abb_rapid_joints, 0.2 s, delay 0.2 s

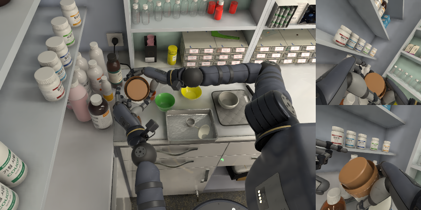R joints 129 127 -131 133 21 -38 80, 442 -479 194, 68 12 -73, 63 -60 49, 93, tips 14 -10 123, 20 101 126, 4 96 126, -13 96 122, -28 98 105. L joints 67 -12 -83 74 -9 -12 142, 448 -391 265, -29 -94 -19, -89 34 -30, 67, tips 15 9 124, 15 -102 125, 6 -43 74, -10 -40 66, -22 -39 60. Torso joints 712. Camera 403 120 884, -5 -60 -80, -100 6 1
T_ROB_R: MoveAbsJ [128.7,126.9,-130.7,133.0,20.7,-38.5,79.8], vmax, fine, tool0;
T_ROB_R: g_MoveTo 93.2;
T_ROB_R: Set_thumb [13.9,-9.7,123.2];
T_ROB_R: Set_index [20.3,101.5,125.5];
T_ROB_R: Set_middle [3.7,95.5,126.0];
T_ROB_R: Set_ring [-12.7,95.5,121.9];
T_ROB_R: Set_little [-27.9,98.1,105.5];
T_ROB_L: MoveAbsJ [66.9,-12.4,-82.6,74.0,-8.6,-11.9,141.7], vmax, fine, tool0;
T_ROB_L: g_MoveTo 67.2;
T_ROB_L: Set_thumb [14.8,9.4,123.9];
T_ROB_L: Set_index [15.0,-102.1,124.6];
T_ROB_L: Set_middle [6.2,-43.5,74.1];
T_ROB_L: Set_ring [-10.1,-40.0,66.4];
T_ROB_L: Set_little [-21.5,-39.3,59.8];
Set_torso [712.0];

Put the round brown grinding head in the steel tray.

T_ROB_R: MoveAbsJ [128.8,127.1,-130.3,133.9,19.8,-39.5,79.8], vmax, fine, tool0;
T_ROB_R: g_MoveTo 78.4;
T_ROB_R: Set_thumb [15.1,31.4,125.4];
T_ROB_R: Set_index [21.6,88.0,128.5];
T_ROB_R: Set_middle [3.3,85.4,125.8];
T_ROB_R: Set_ring [-12.6,93.2,122.1];
T_ROB_R: Set_little [-27.9,98.1,105.4];
T_ROB_L: MoveAbsJ [63.1,-18.0,-81.4,67.5,-13.6,-10.4,142.3], vmax, fine, tool0;
T_ROB_L: g_MoveTo 67.0;
T_ROB_L: Set_thumb [14.8,8.4,123.9];
T_ROB_L: Set_index [14.9,-102.5,124.4];
T_ROB_L: Set_middle [5.9,-43.1,74.1];
T_ROB_L: Set_ring [-10.1,-40.0,67.0];
T_ROB_L: Set_little [-21.3,-39.3,59.7];
